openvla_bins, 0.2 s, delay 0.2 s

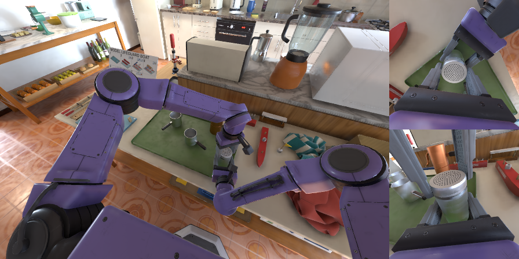R 134 134 653, 13 -55 83, 99 11 -9, 58. L 134 96 605, 1 66 75, -95 24 -20, 58. Base. Camera 631, 0 -66 -75

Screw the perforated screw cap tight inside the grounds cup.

128 128 128 128 128 128 132 128 128 128 128 146 147 130 128 128 128
